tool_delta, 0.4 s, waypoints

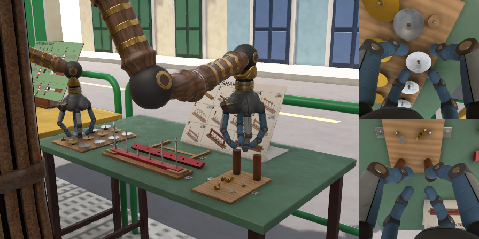R 201 407 1291, 0 100 0, -4 0 100, 39, tips 0 -30 179, 29 0 179, 0 29 179, -29 0 179. L -472 499 1799, 0 100 0, -94 0 -35, 60, tips 0 40 178, 40 0 179, 0 -40 179, -40 0 179. Base. Camera 520, 0 24 97, 100 2 0

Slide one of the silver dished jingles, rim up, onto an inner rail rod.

R500500500500500499501t500500500i501500500m500501500r499500500 L501499500500500500498t500498500i498500500m500502500r502500500 B500500500
